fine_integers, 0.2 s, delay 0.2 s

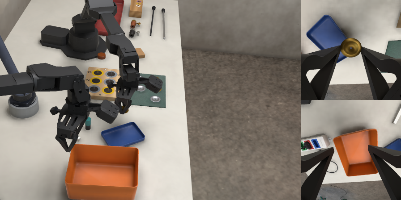R 283 -257 177, -2 -6 -100, -4 100 -6, 66. L 358 18 86, -2 -1 -100, -5 100 -1, 39. Camera 553 -926 913, -9 77 -63, 98 19 10
28253,-25705,17685,587,-31228,968,6600,35774,1828,8616,836,-31239,122,3875

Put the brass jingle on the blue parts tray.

28252,-25710,17685,618,-31229,974,6600,37874,-1510,8326,737,-31314,328,3519
